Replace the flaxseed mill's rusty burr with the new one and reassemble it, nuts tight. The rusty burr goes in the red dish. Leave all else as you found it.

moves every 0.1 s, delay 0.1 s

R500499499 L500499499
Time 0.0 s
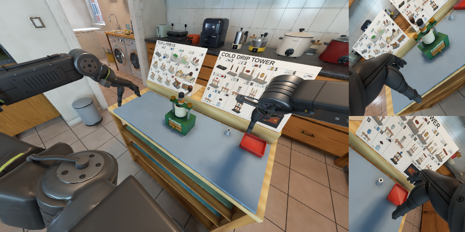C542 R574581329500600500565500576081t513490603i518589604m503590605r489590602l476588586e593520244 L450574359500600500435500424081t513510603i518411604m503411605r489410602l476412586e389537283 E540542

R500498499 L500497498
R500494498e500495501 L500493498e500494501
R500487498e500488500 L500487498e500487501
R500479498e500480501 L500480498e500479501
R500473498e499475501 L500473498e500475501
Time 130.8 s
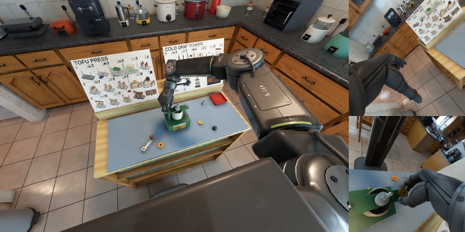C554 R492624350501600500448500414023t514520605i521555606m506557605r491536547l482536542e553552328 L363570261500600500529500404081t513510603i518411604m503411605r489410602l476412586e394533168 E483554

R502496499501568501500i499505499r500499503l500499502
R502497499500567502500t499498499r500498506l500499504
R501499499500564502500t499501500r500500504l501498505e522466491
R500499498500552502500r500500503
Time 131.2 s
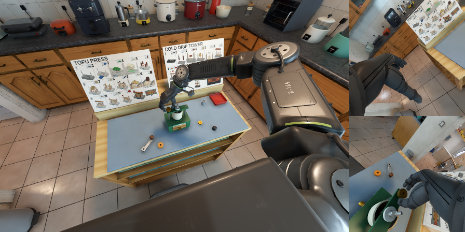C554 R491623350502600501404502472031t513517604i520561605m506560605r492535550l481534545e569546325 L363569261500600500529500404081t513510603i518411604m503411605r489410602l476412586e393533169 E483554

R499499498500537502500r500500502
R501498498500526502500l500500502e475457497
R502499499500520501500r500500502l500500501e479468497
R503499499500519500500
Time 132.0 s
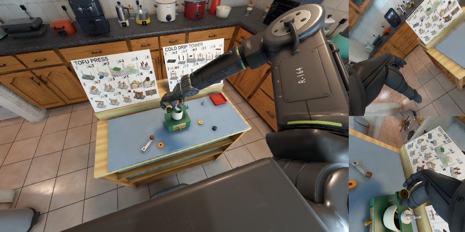C554 R492623349501600499410501543030t512518604i520561605m506561605r492534555l482533550e567531323 L363570261500600500529500404081t513510603i518411604m503411605r489410602l476412586e394533169 E483554

R502499501501554500500
R502498502501565501500
R501497501502569501500e470521510
R500499499502570500500e449502512
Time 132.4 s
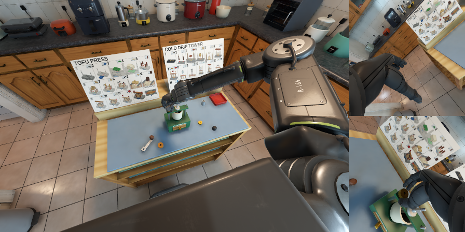C554 R491623350501600498443502582030t512518604i520561605m506561605r492533556l482533550e572545324 L362570261500600500529500404081t513510603i518411604m503411605r489410602l476412586e393533169 E483554

R499499498501570499500e431481510
R500500498501570499500e423470505
R501499499501570498500e419464497
R502499499501570498500e420467490
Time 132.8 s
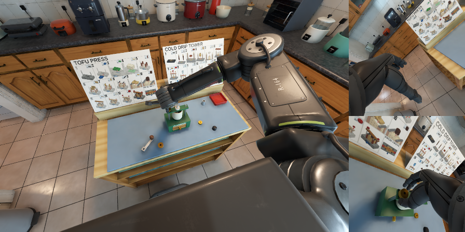C554 R491623350499600499520501598030t512518604i520561605m506561605r492533556l482533550e554542327 L363570261500600500529500404081t513510603i518411604m503411605r489410602l476412586e394533169 E483554

R502499499501570498500e425473484
R502501499500570498500e432485482
R501502500500563499500e444493482
R500502499500543499500
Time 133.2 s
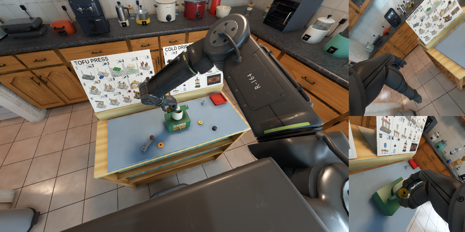C554 R492624350500600500584500554029t512518604i520561605m506560605r492533556l482533550e530534324 L363570261500600500529500404081t513510603i518411604m503411605r489410602l476412586e394533169 E483554

Rm499501500
R501499499500507500500
hold
hold
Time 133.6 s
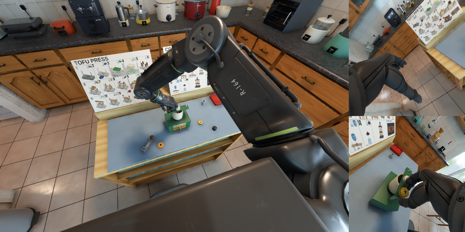C554 R492624350501600500598499519030t512518604i520561605m505560605r492533556l482533550e521534321 L363570261500600500529500404081t513510603i518411604m503411605r489410602l476412586e394532169 E483554

hold
hold
R502499500t500503500i500496500m500496500
R503499500500499501500t500504500i500495500m500495500
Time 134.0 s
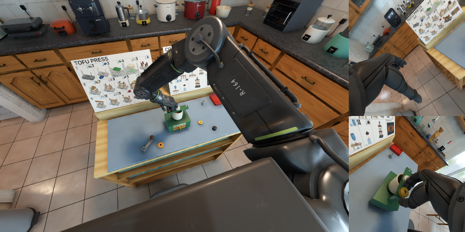C554 R492624350501600500598499518030t512518604i520561605m505560605r492533556l482533550e521534321 L363570261500600500529500404081t513510603i518411604m503411605r489410602l476412586e394533169 E483554

Rt500504500
R502500500500498500500t500504500i500495500m500495500
R501500499500498500500t500504500i500495500m500495500
R501500499500497500500t500501500i499499500m501500500
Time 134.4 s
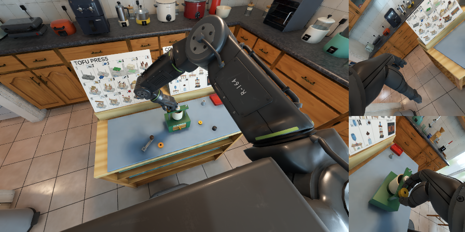C554 R492624350500600500598500519021t512522604i520556605m505556605r492533556l482533550e521533321 L363570261500600500529500404081t513510603i518411604m503411605r489410602l476412586e394533169 E483554

R501499499500493500500t501506499i499498499m500498499r500500499
R501500499500485500500t501512497i498495498m500495498r500500497l500500498
R501500500500467500500t501514496i499492498m500493497l501500498
R502500499500450500500e522487504
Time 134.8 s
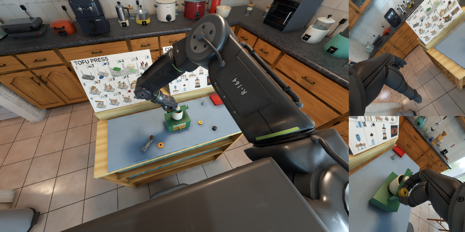C554 R492624350501600500596500527019t513523604i520556605m505555605r492533555l482533549e522532321 L363570261500600500529500404081t513510603i518411604m503411605r489410602l476412586e394533169 E483554

R502499499500437500500t501514496i499491498m500492497r500500498l501501498e540493510
R501499499500432501500i499492498r500500498e554502514
R501499500499431501500r500500498l500500498e561506513
R500500499499430501500e572517512
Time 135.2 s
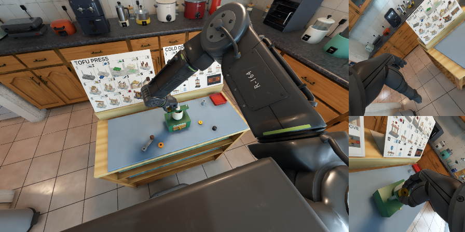C554 R493624350501600500561500579018t513524604i520555605m505554605r492534552l483533547e533529323 L363570261500600500529500404081t513510603i518411604m503411605r489410602l476412586e394533169 E483554

R500500498500430501500m500494498r500500498l500500498e581528508
R500499498500430501500e586538502
R501499499500430501500e582540494
R502499499500431501500m500492497r500501498l500501498e565531490
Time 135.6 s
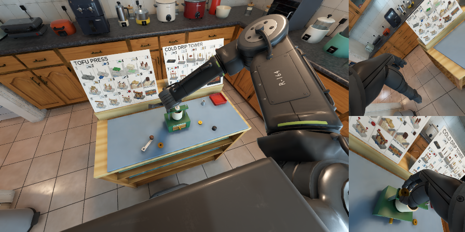C554 R491624350501600499485501599018t512524604i520554605m505555605r492533550l482533545e557536326 L363570261500600500529500404081t513510603i518411604m503411605r489410602l476412586e393533169 E483554

R502500499500436502500e547520489
R501500498500441502500e522500493
R501500499499448502500e501487498
R501499500500455502500r500501499l500501500e498493500
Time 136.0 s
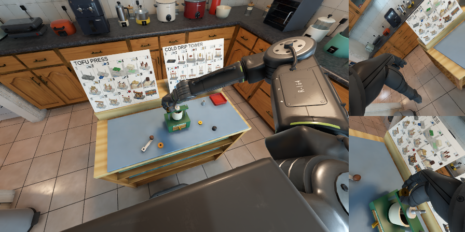C554 R492624349502600499421502561018t512524604i520554605m505555605r492534548l482534543e574543323 L363570261500600500529500404081t513510603i518411604m503411605r489410602l476412586e393533168 E483554

R500499501500460502500e505518500
R500499500500462502500
R501499500500455501500
R501499500500445501500
